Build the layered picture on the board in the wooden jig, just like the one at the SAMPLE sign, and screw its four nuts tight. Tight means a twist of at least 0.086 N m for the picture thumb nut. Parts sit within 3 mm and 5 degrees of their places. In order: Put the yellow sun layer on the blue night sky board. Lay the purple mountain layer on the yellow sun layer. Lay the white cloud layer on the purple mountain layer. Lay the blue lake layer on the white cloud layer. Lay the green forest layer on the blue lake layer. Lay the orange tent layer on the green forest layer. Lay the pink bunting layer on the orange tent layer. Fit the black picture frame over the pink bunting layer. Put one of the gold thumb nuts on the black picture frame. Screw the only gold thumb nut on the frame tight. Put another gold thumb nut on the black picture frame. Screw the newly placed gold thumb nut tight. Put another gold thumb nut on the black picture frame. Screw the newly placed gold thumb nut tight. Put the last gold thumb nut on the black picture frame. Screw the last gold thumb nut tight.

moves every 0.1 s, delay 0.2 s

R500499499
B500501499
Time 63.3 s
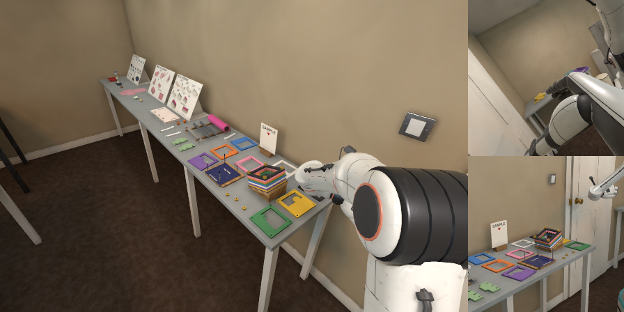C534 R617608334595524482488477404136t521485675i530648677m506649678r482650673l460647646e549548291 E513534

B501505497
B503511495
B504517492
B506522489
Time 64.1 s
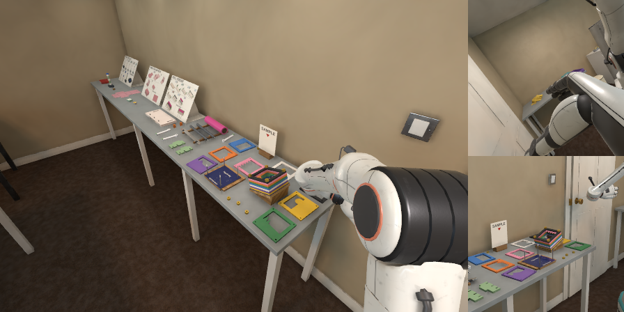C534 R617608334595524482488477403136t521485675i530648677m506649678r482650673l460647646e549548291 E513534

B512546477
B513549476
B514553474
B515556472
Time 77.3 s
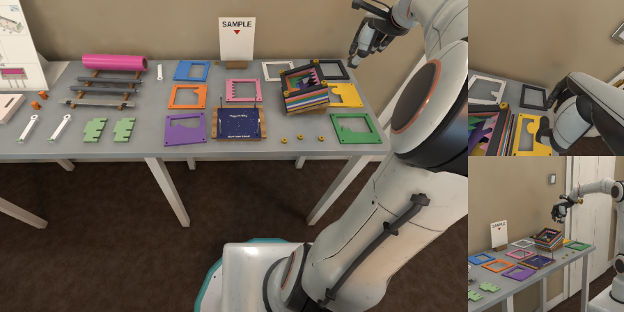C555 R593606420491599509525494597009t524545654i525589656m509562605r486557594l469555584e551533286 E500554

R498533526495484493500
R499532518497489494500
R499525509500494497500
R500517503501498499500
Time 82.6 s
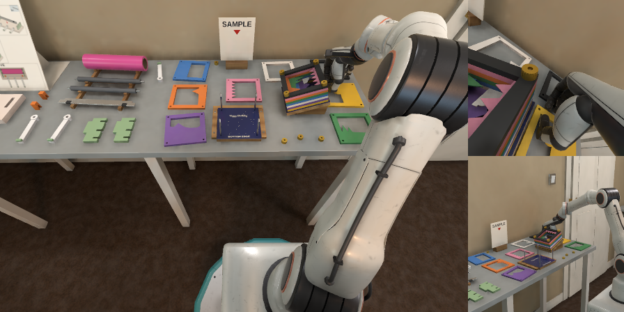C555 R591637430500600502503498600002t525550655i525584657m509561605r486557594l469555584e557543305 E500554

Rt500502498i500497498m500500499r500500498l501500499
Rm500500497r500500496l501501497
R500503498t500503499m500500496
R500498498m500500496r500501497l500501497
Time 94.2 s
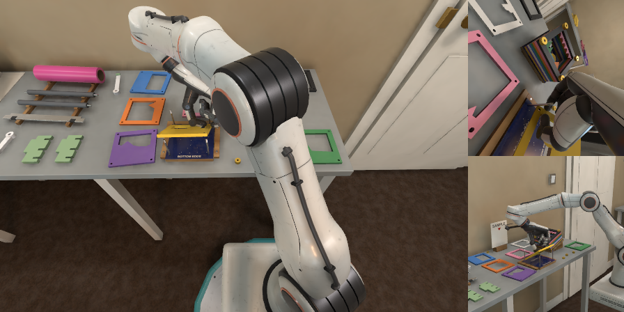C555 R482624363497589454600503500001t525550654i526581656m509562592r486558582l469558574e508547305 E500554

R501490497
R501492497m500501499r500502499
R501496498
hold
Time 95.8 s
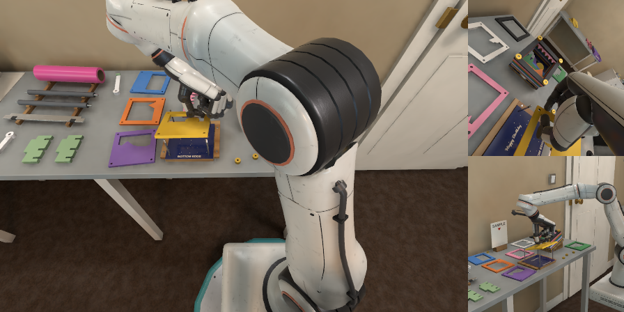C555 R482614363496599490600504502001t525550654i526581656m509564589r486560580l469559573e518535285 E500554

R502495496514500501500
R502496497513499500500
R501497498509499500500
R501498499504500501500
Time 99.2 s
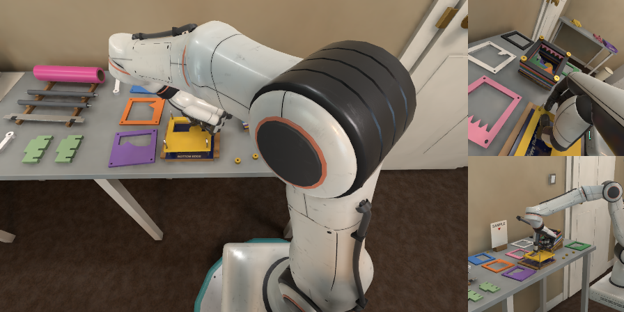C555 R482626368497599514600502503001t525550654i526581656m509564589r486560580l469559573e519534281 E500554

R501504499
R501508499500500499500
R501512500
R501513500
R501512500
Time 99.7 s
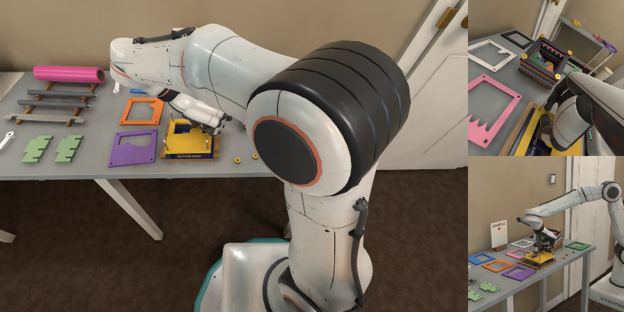C555 R482631368498599514600501503001t524550654i526581656m509564589r486560580l469559573e518534282 E500554

R501508500t501509496i502492496
Rt500503499i500497499
R501500499t500499500i500501500
Rt500498500
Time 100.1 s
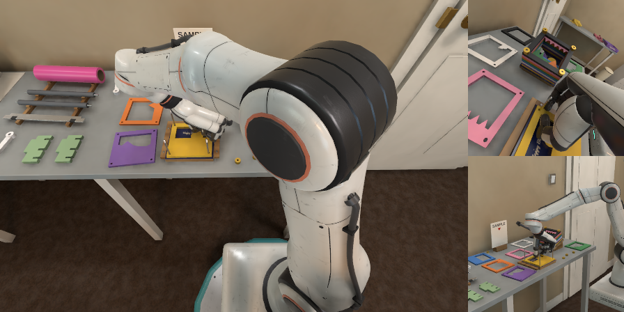C555 R482634368498599514600501503001t525550654i526581657m509564589r486560580l469559573e517535283 E500554

Rt500498500i500502500
Rt500497500i500502500
Ri499502500
Rt500499500i499503500m500499505r500498503l500499502
Rm500499508r500499505l500499505
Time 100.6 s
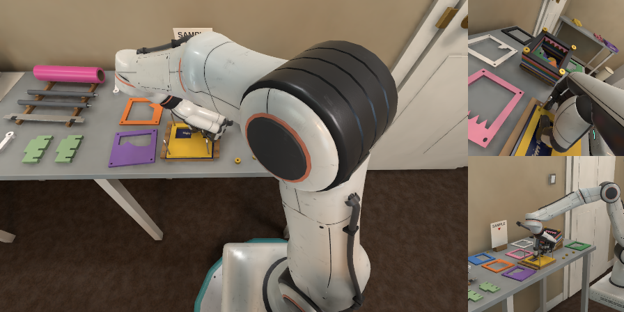C555 R482634368498599514600501503006t524546654i525584657m509564589r486560580l469559573e517535283 E500554

Rm500500508r500499505l500498504
Rm500500509r500498509l501498507
Rm500500503
Rm500500503r500499506l500501504
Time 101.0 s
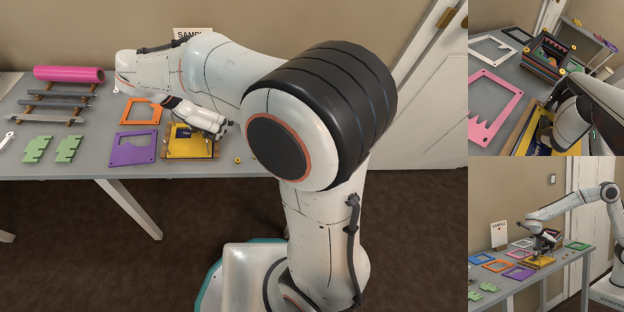C555 R482634368498599514600501503007t524546654i525587657m509562601r486557589l469556580e517535283 E500554

R501498500t500498501i500501500m500500503l500500502
R501490500m500499504r500500502l501500502
R501479499t500499500m500500503l501499501
R501466499l501499501
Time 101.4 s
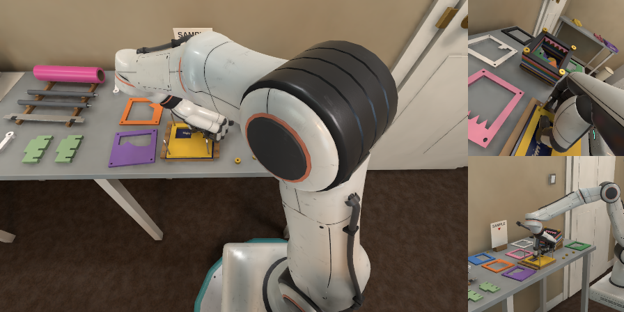C555 R482631368498599514600501503009t524545655i525588657m509561604r486557594l470556583e517534283 E500554

R499457500501499500500
R494455499503495500500
R487459498506490500500
R480473497510485500500
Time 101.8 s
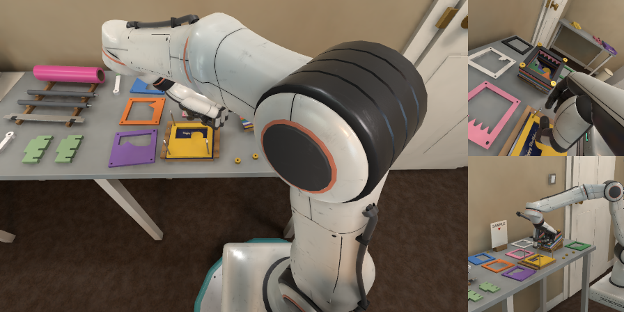C555 R480613368497598517600502509009t524545654i525588657m509562605r486557594l470555584e521532278 E500554

R475486497512481501500
R474493497513479502500
R475494497512479503500
R474496497512479504500
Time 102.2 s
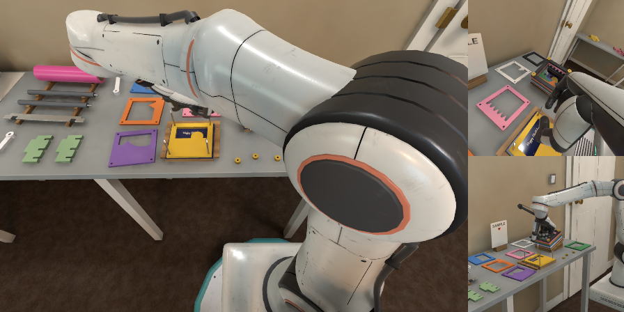C555 R471607369490595530594499533009t524545654i525588657m509562605r486557594l470555584e527530270 E500554

R474498498511480504500
R474500498509480503500
R474502498508479502500
R475505499507480500500
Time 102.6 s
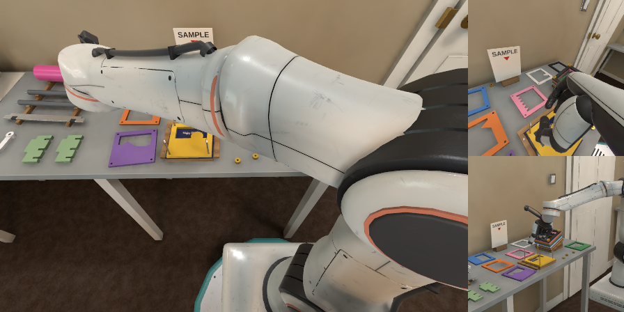C555 R458606369476589540580495560009t524545654i525588657m509562605r486557594l470555584e533529264 E500554

R477506499505483498500
R482507499504487498500
R486506499503489498500
R483508499502487497500
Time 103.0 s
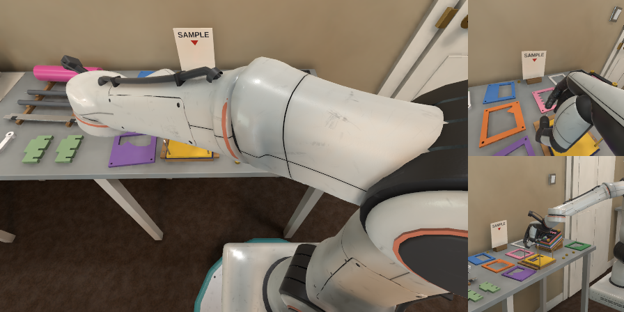C555 R447608369468586540562487577009t524545654i525588657m509562605r486557594l470555584e535529263 E500554

R478510500501483495500
R475511502499481492500
R473510503496480490500
R473510503493480488500
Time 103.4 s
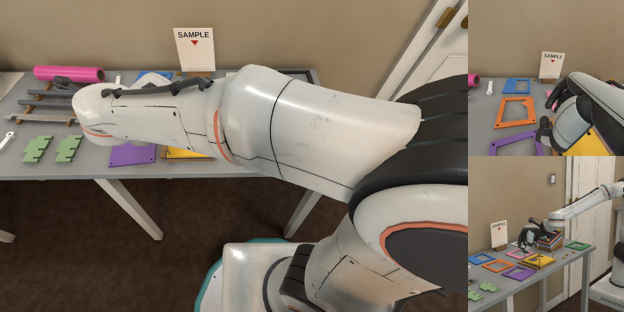C555 R438613369468589533541482589009t524545654i525588657m509562605r486557594l470555584e532529265 E500554

R474509503492480487500
R474508503491481486500
R475509503491483485500
R475515502492484485500
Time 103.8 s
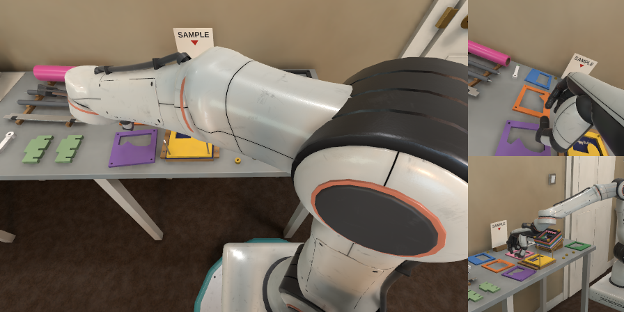C555 R426618369480597513510489599009t524545654i525588657m509562605r486557594l470555584e523531272 E500554

R478521501493487486500
R486522501496492491500
R495518500499496497500
R500509499
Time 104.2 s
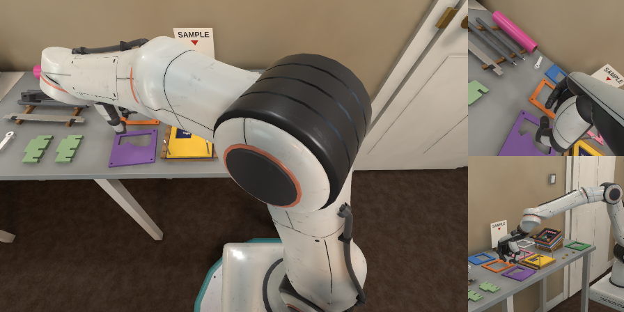C555 R418626369500600500489500599009t524545654i525588657m509562605r486557594l470555584e510536280 E500554

R501502499500500501500
hold
hold
R501506499
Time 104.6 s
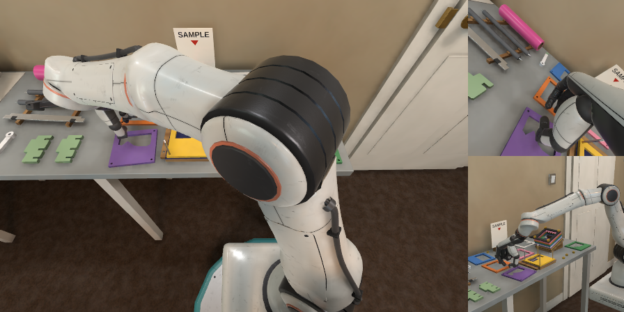C555 R418629369501600500488500599009t524545654i525588657m509562605r486557594l470555584e509537281 E500554

R501512498500500501500
R500516498
R500514499
R501510499
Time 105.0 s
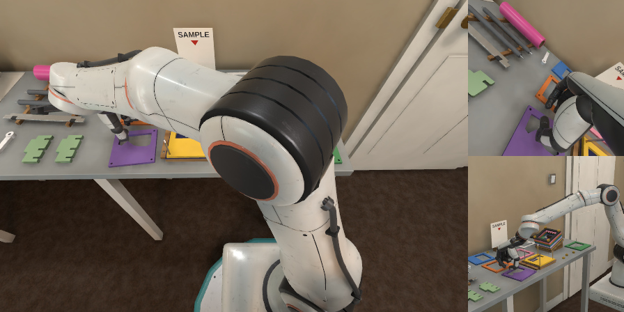C555 R418635369500600500488500599009t524545654i525588657m509562605r486557594l470555584e508537281 E500554

R502506499
R501504500
R501505500
hold
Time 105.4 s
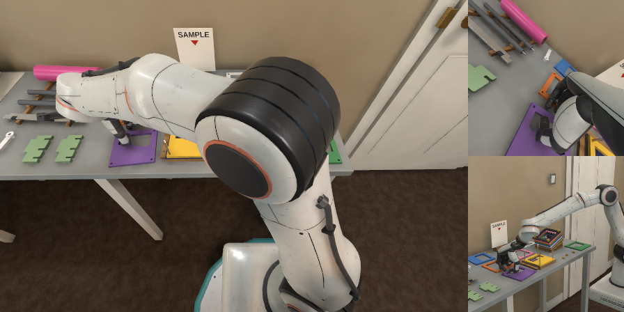C555 R418637369500600500488500599009t524545654i525588657m509562605r486557594l470555584e507537282 E500554

hold
Rt501499502
R501505499t500501502i500497500
Rt500504501i500495500
Ri500495500
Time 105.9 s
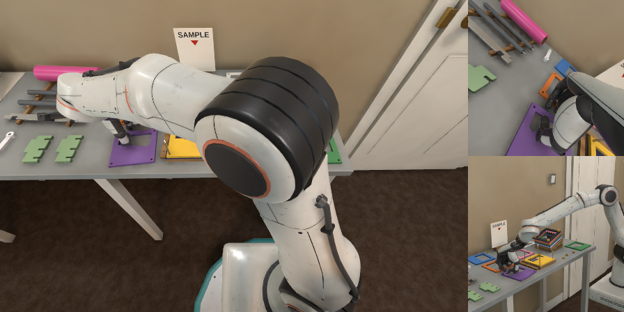C555 R417637369499600500488500599007t524546654i525587657m509562605r486557594l470555584e507537282 E500554

Rt501503501i501494500
Rt501502501i501494500
Rt501497500i501494499
Rt500500499i500497498
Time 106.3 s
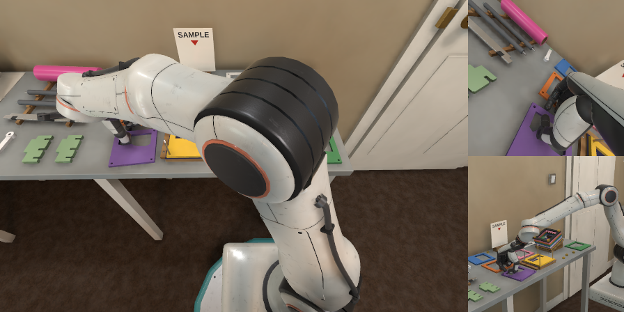C555 R417637369499600500488500599001t524549655i526582658m509562605r486557594l470555584e507537282 E500554

Rt501504498i501495497m500500497r500501497l500500498
R502503498m500499495r500500496l500500496
R502498499t501506499r500500496
R502491499t501506498i501494498m500500496r500500496l501501497
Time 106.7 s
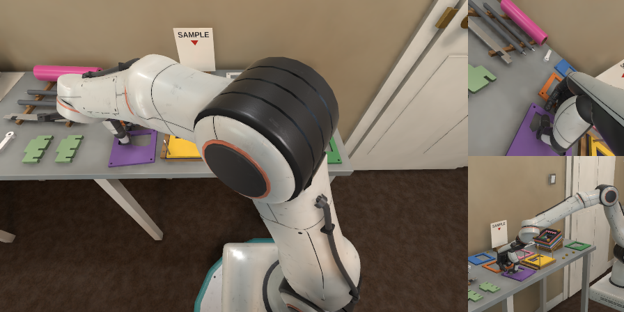C555 R418637369499600500488500599001t524549654i526581656m509562602r486557591l470556582e507537282 E500554

R501479499t501507497m500500496r499501496l501501497
R503468500t501508497i501493497m500500496r499501496
R511459501500502500500t501509496i501492496m500501497l500501497
R521455502500503501500t501510496i501491496m500501497r500501497
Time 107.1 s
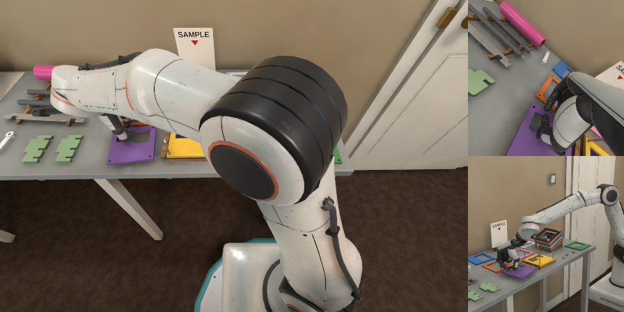C555 R419627369500600500489500599001t525549655i526580657m509561596r486558586l470557578e510536280 E500554

R532458503499504501500
R541466504499505500500t501511495i502490495m500501498r500502498l500501498
R548478505500504500500
R553488505500503500500t501513494i502489494m500501498r500502498l500501498
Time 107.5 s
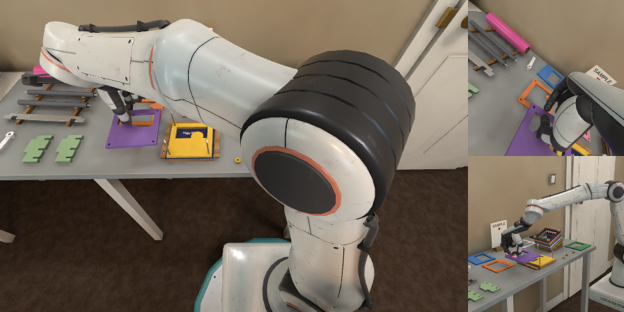C555 R433611370498600500495500600001t524549655i526580657m509563593r486559583l469558575e520532275 E500554

R555494505499502500500
R555496505499502500500t502514494i502488494m500500497r499501497
R551498505500502500500
R546500505500502500500
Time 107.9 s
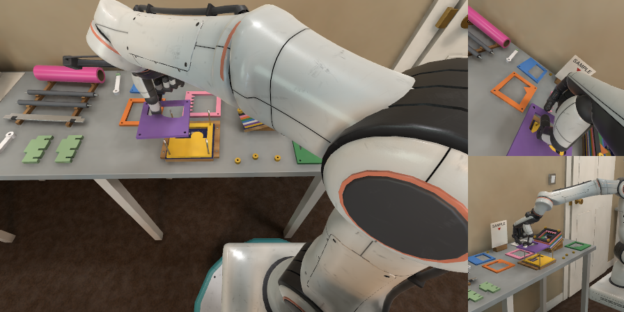C555 R454609372496600500497500600001t524549655i526580657m510564591r486561581l469559574e533529266 E500554

R530507503500502499500
R515513501l500501499
R505510500
hold
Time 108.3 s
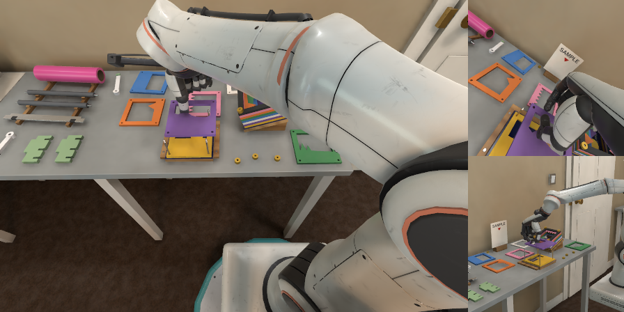C555 R468612374496600500499500600001t524549655i526580658m510563590r485561580l469559573e538529261 E500554

hold
hold
R496501499
R492503500499500500500
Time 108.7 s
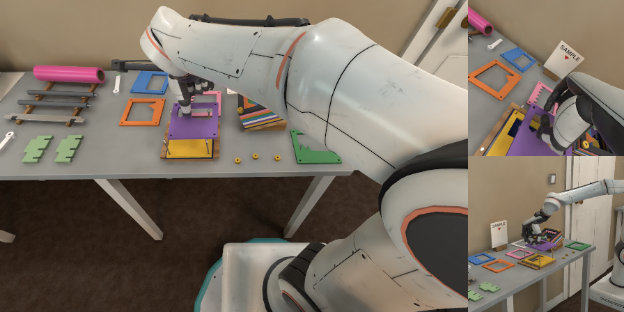C555 R468612374497600500500500600001t524549655i526580658m510563590r485561580l468560572e538529261 E500554

R490504500
R490504500499500501500
R493504500
R497505500
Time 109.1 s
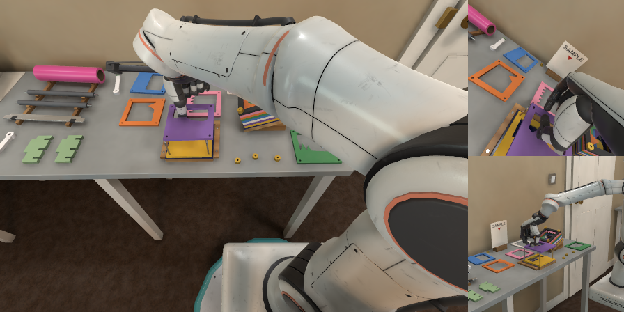C555 R463614374496600498500502600001t524549655i526580658m510563590r485561580l468560572e536529264 E500554

hold
hold
hold
R501501500500501500500
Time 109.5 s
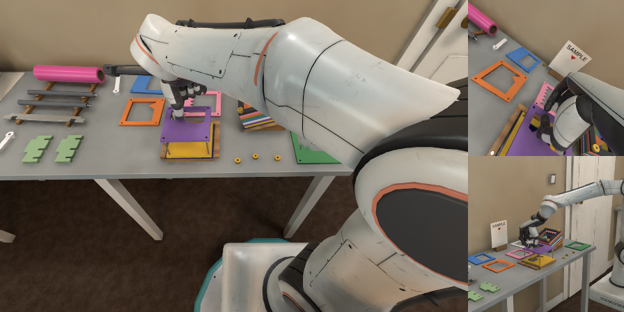C555 R462616374496600498500502600001t524550655i526580658m510563590r485561580l468560572e535529265 E500554

R501502500
R501503499
R501504499
R501505500
R501506500
